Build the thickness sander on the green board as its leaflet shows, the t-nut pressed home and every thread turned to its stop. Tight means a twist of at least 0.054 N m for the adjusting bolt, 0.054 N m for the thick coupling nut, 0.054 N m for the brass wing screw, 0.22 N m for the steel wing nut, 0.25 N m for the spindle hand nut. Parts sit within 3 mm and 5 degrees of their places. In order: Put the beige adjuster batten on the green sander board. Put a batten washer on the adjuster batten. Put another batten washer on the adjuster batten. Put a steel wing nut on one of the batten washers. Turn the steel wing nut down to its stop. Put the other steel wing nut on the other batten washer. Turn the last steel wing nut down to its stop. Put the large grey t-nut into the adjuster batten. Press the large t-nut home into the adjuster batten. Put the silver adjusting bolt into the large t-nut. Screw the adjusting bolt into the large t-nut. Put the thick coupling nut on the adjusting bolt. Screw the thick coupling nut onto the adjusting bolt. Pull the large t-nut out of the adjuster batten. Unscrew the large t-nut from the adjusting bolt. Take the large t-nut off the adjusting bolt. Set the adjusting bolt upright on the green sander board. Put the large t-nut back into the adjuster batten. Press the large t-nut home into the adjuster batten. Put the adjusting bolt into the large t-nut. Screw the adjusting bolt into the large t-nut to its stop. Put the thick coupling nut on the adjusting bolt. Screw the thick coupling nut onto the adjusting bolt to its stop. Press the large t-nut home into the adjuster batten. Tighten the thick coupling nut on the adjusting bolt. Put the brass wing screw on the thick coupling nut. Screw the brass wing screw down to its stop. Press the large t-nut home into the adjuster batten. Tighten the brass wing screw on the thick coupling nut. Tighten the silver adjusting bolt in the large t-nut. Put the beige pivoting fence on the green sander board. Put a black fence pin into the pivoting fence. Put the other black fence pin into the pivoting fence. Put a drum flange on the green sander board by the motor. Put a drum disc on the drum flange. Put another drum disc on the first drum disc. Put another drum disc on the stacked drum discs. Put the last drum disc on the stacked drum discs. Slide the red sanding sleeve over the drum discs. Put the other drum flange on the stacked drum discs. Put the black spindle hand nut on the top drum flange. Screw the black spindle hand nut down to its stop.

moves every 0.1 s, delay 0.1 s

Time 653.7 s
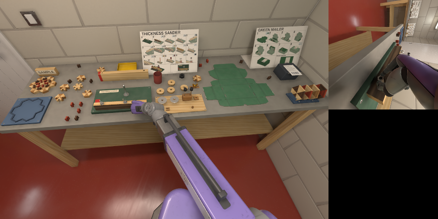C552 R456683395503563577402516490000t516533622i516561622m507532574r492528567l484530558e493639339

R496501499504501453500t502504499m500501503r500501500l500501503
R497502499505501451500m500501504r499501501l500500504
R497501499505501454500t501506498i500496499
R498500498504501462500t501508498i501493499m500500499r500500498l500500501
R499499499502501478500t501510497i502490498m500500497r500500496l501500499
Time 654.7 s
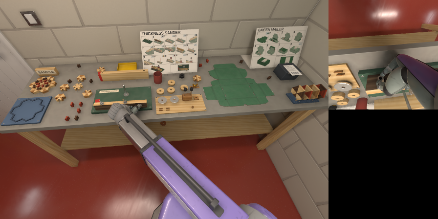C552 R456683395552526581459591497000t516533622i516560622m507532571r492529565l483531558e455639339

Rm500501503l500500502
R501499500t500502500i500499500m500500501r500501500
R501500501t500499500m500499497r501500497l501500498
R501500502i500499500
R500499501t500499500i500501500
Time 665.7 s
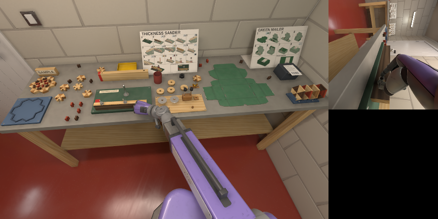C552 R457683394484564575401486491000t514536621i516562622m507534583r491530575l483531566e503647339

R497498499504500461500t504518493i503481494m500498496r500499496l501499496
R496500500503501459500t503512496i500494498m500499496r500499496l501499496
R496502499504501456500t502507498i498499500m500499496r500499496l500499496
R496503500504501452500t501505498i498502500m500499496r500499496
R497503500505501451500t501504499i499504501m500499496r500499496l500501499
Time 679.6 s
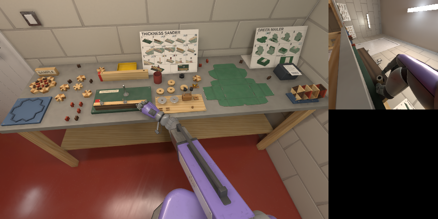C552 R457682396443541572438422495013t514526622i515572623m507536586r492532578l482532570e512670342

hold
Rt501495501
Rt501500501i500495500
R499500502t501504501i501491499
Rt500508501i501489499
Rt500510501i501496500
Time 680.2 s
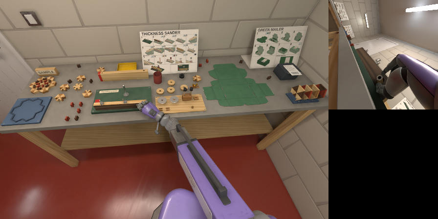C552 R457682396444540572439421495009t515527621i515567623m507536586r492532578l482532570e511671342

Rt498503500
Rt498499500i500498500
Rt498505498i500495499
Rt500519492i503481494m500499498r500499497l501500498
Rt502532485i506470488m500498496r500499496l501499496
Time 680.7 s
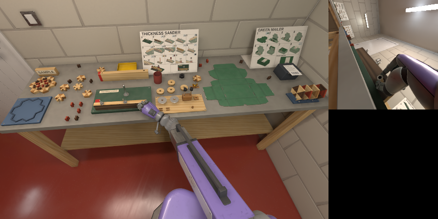C552 R457682396443540572439421495002t517532622i516562622m507536586r492532578l482532570e511671342

Rt503536481i507466484m500498496r500499496l502499496
Rm500498496r500499496l502499496
Rm500498496r500499496l502500496
Rm500499496r500499496l501499496
Rm500499496r500499496l501499496
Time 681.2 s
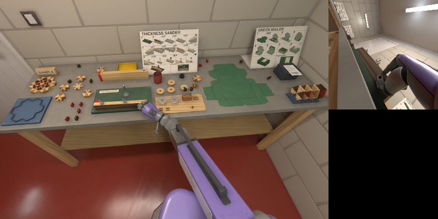C552 R457682396443540572439421495000t518535622i516560622m507533581r492530573l484531564e511671342

Rm500499496r500499496l500500497
Rt502533482m500499496r500499496
R501500499m500499496r500499496l500500498
R501500498t502532483i507467485m500500497r500500496l500500498
R501499496t502530485i506469487m500500497r500500496
R501499495t501522490i504477492m500500497r500500496l500501498
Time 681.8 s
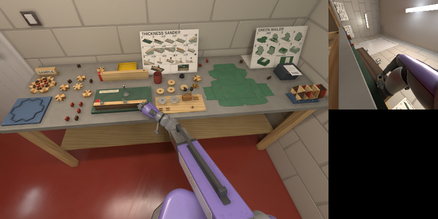C552 R457683396443540572439421495000t517535621i516560622m507532573r492529566l483530557e511671342

R501499496t500513495i502487496m500500497r500500496
Rt501515495i502486496m500501498
Rt503516494i503483495r500500499l501500501
Rt504522490i504477492
Rt505529485i506470487
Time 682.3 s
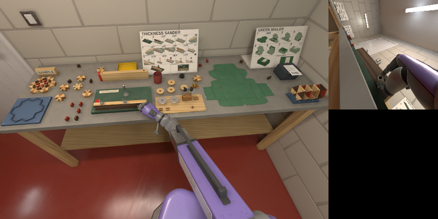C552 R457683395443540572439421495000t515534622i516561622m507532570r492528563l483531556e512671341

Rt505531484i506467486
Rt505533482i506466484
Rt506534481i507465483
Rt506531483i506469486
R500498497501499491500t505527487i505473489
R497497496502499472500t505525488i505474490
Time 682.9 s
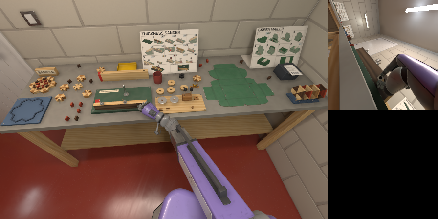C552 R457683395443540572439421495000t515535622i516560622m507533570r492528564l483531556e512671341

R496496496503499458500t505526487i505473489
R497496496504500454500t506527487i505471489
R497497496504500456500
R497496496504500459500i505471488
R497497497504500461500t506525488i504474490
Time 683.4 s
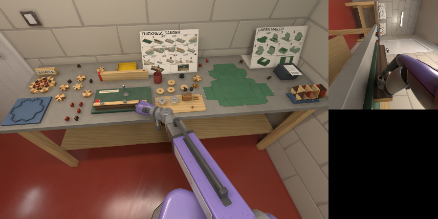C552 R457683395475562574404472492000t515535622i516560622m507533570r492528564l483531556e505649340

R496498497504500461500t506523489i504477491
R496499497504500460500t506522490i503478492
R496500497504500458500i503477492
R496501497504500454500t506530485i506470488
R496502497504501451500t506533481i504465483
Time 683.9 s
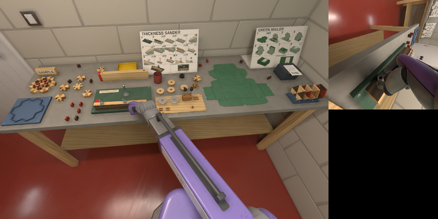C552 R456683395518559579408539491000t516535622i519561622m507533570r492528564l483531556e484635338

R497502497504502452500t506532483i502467485
R498501498505501457500t507529485i505472488
R499500498503501472500t506526487i504475490
R500499498502501486500t506524489i504477492
R501498498
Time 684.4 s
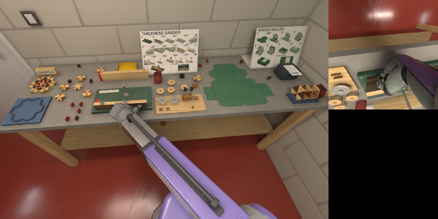C552 R456683395551528581456590496000t517534622i516560622m507533570r492528564l483531556e457638338

Rt506527486i504472489
Rt506526488i504475491
Rt506523489i503478492
Rt506522490i504480493
Rt506521491i503481494
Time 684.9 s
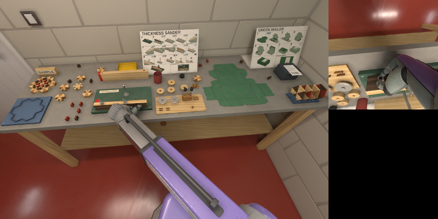C552 R456683394552526581460591497000t516534622i516560622m507533570r492528564l483531556e455639338

Ri503479493
Rt506528486i504471488
Rt506526487i505474490
Rt503513495i502487496
R500499500t500499500i500501500r500500499l500500499
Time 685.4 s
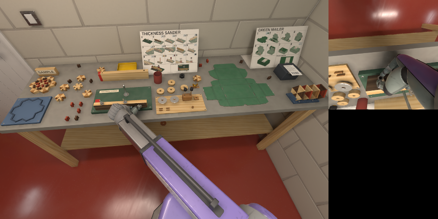C552 R456683394552526581460591497000t517535622i516560622m507533570r492528564l483531556e455639338

Rr500500499l501500500
R501499500500500501500t500499500r500500501l500500501
R502497500499500513500t500499500i500500501r500500501l500500501
R503496501497500532500i500501500
R505495501495499546500t500495500i499505501m500500502r500500501l500500502
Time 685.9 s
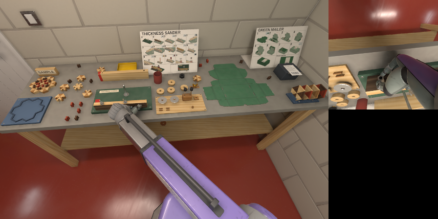C552 R456683395551529581454589496000t517532622i516563622m507533570r493528564l483531556e457638339

R506495501495499552500t499494500i499506501m500500506r499500503l500500506
R506495501496500550500t499496500i499504501m500502511r499502507l500501509
R507496502496500546500i500501500m500501507r499501507l500500506
R507497502497500542500t499500500l500500506
R506498502497500540500m500501503r500501503l500500505
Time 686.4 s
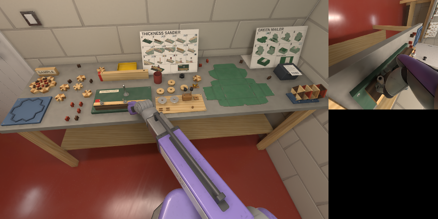C552 R456683395512562577405529491009t516527622i515568623m507534579r492530572l482531563e488636339

R506500501497500539500r500501503
R506500502497500541500m500501503r500501503
R506501502497500544500m499501503r500501503l500501502
R505501502497500546500m499501503l500501502
R505501502497500544500m500501503l500501502
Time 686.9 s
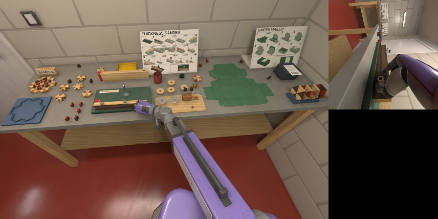C552 R457683395468560573408461492009t515527622i515568623m507535583r492531577l482531568e507653341

R505501502498501537500m500501503l500501502
R504501501499501523500
hold
hold
Rt499499500i500501500
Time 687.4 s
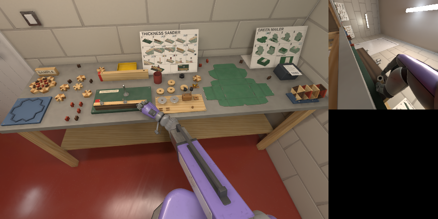C552 R457682396443540572439421495009t516528622i515568623m506536587r492531578l482532570e512671342

R500500502t499503500i500498500
R500500502500500501500t499504500i500494499
Ri501491499
Rt499504500i501497499
R500499502500500500500t499504500i501497499
Ri499504501
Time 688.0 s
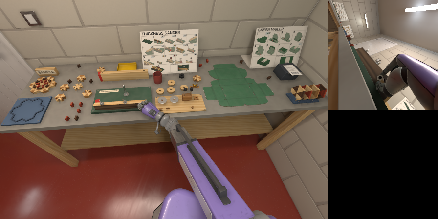C552 R457683396443540572439421495003t517531622i516562622m506536587r492531578l482532571e511672342

Rt498505498i500495499
Rt500519492i503480494m500499497r500499496l501499497
Rt502530485i506467487m500498496
R501499500t503533482i507466484m500498496r500499496l502499496
R501499498t503534482i507465483m500498496r500499496l502500496
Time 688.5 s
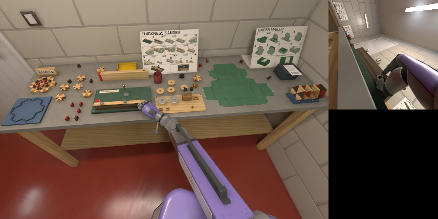C552 R457683396443540572439421496000t518534621i516560622m506535584r492531575l482531568e511671342

R501499497501500499500t502531484i506468485m500498496r500499496l502500496
R501499495501499498500t501523490i505476491m501499496r500499496l501499496
R501499494501499494500t500515494i502485495m501499496r500499496l501499496
R499498495501499479500t501518493i503482494m500499496r500499496l500499496
R497497495503500464500t503520492i504479493m500499496r500499496
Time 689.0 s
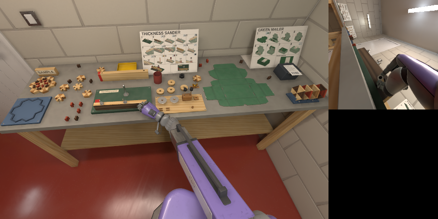C552 R457683395445543572434425494000t515534621i516561622m507533578r492529570l484530561e512670341

R497495496504500457500t505525488i505472489m500499496r500499496l500500498
R497496496504500457500t507529486i506469487m500499496r500499496
R497496496504500458500t508532483i505465483m500500497l500501499
R497497496504500460500t509533482i507464483m500500498r500500497l500501499
R497497497504500462500i507465483m500501498
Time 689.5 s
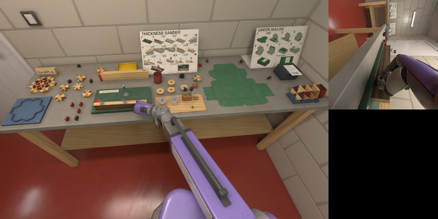C552 R457683394485564575401486491000t514535621i516560622m507532572r492528566l483530558e503647339

R496498497503500461500t509531483i507467485m500501498
R496499497504500458500t508529485i506469487r499501498
R496500497504501455500t507527487i505472489
R496501496505501452500t507525488i505475490
R497501497505501452500t506523490i504479492
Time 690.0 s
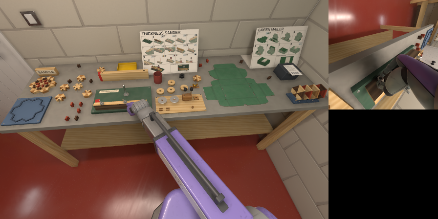C552 R456683395528554579417555492000t516534622i516560622m507533570r492529564l483531557e481635338

R498501497504501456500t505520491i503480493
R499500497503501465500t505522490i504478492
R499499497502501480500t506531483i506468486
Rt507534482i507466484
Rt507534481i507465483
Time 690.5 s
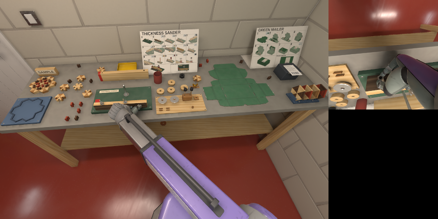C552 R456683394552527581459591496000t517535621i516560622m507533570r492529564l483531556e456638338

hold
Rt507533482i507466484
Rt507532483i507468486
Rt506531483i506469486
Rt507530484i506470487
Rt506525488i505475490
R501499498t502511496i501489497r500500499
R501499500t499500500i500501500r500500499
Rt500499500r499500500
R501499500500500502500r499500500
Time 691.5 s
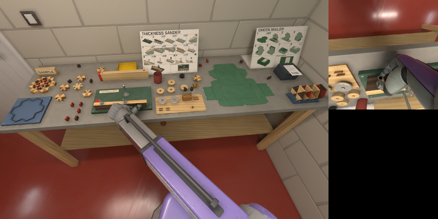C552 R456683395552526581460591496000t516534622i516562622m507533570r492529564l483531556e455639338

R502497500499500516500t501499499i500499500r500500499
R503496500497500535500t501498499i500501500r500500499
R505495500496500548500t500494500i499505501m500500503r500500503l500500502
R506495501495500552500i499508501m500500507r500500505l500500505
R507495502496500550500t498496501i499505501m500502511r500502509l500500506
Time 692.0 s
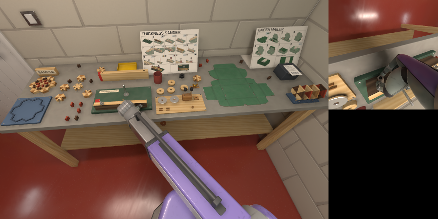C552 R456683395538547580428569494003t517530621i516564622m507533571r492528565l483531557e470634339

R507496502496500545500t499499500i500501500m500502507l500501509
R507498502497500542500t499500500m500501504r499502507
R506499502497500541500m499501503r499501505l500501506
R506500502497500539500l500501502
R506500502497500541500m500501503l500501502
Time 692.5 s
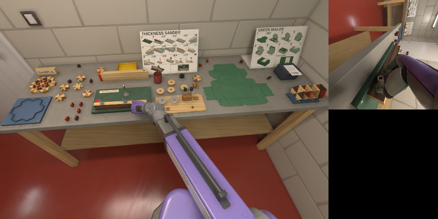C552 R456683395493565576400499492009t515527622i515568623m507534581r491531576l482532567e498642339

R506500501497500545500m500501503l500501502
R506501502497500546500m500501503
R505501502497500542500m500501503
R504501502498500534500l500500501
R503501501499501519500
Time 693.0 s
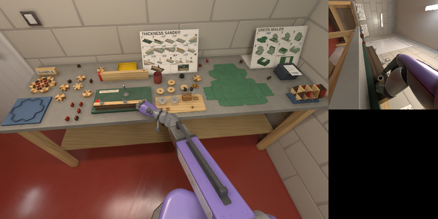C552 R457683395450548572426433494010t516527622i515568623m506536586r491531578l482533570e511665342

hold
hold
R501500501500500501500
R501500502t499503501i500497500
Rt500506500i501494499
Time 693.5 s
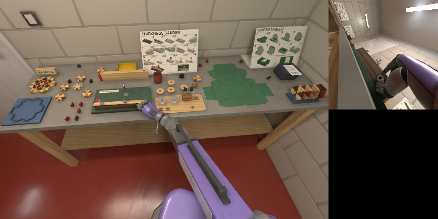C552 R457682396443540572439421496009t515528621i515568623m507536587r491531578l482532570e511671342

Ri501491499
Rt499508498i501493499m500500499r500500498l501500500
Rt500518492i502483495m500498496r501499496l501499497
Rt502530485i505471488l501499496
Rt503531484i506468486m500498496r500499496l501499496
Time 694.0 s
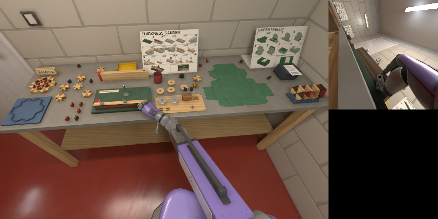C552 R457683396443540572439421496000t517533621i516561622m507536585r491531577l482532569e512671342

R500499500501500500500t503532483i507466484m500498496r500499496l502500496
Rm500498496r500499496l501500496
R501499498m500499496r500499496l501500496
R501499497m500499496r500499496l501499496
R501499495500499498500t503529486i506469487m500499496r500499496l500500496
